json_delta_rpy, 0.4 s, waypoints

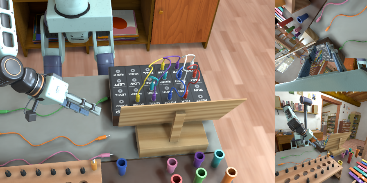R 591 61 145, -6 69 -72, -46 -67 -59, 43. Base. Camera 1192 105 933, -64 11 -76, 11 99 5

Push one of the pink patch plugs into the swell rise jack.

{"arm": {"position": {"x": 38.2, "y": -8.3, "z": -26.8}, "rotation": {"roll": 2.2, "pitch": 18.5, "yaw": -22.2}}, "base": {"forward": -0.2, "left": -0.1, "turn_left": 0.0}}
